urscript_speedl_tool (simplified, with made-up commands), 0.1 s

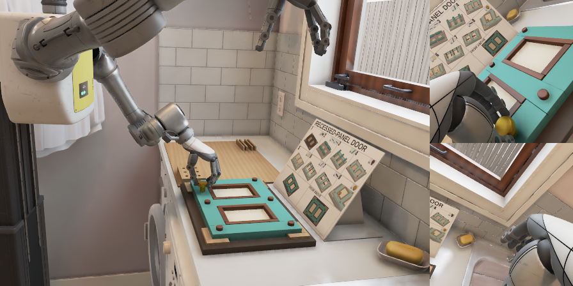R 155 32 840, 0 100 0, 100 0 -5, 104, tips 9 -10 133, 25 112 135, 7 113 135, -11 113 131. L -18 481 1185, 1 100 1, -100 0 10, 24, tips 15 -31 134, 25 -72 135, 6 -71 135, -12 -67 132. Base. Camera 560, 1 28 96, 100 -5 0

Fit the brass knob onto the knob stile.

right: speedl(in_tool([0.004, 0.001, 0.000, 0.00, 0.00, 0.00]), a=5)
right: rq_move(0)
right: set_thumb([0.000, 0.000, 0.000])
right: set_index([0.000, 0.000, 0.000])
right: set_middle([0.000, 0.000, 0.000])
right: set_ring([0.000, 0.000, 0.000])
left: speedl(in_tool([-0.008, -0.003, 0.001, -0.02, -0.01, 1.91]), a=5)
left: rq_move(232)
left: set_thumb([0.000, 0.000, 0.000])
left: set_index([0.000, 0.000, 0.000])
left: set_middle([0.000, 0.000, 0.000])
left: set_ring([0.000, 0.000, 0.000])
set_base([0.000, 0.000, 0.00])
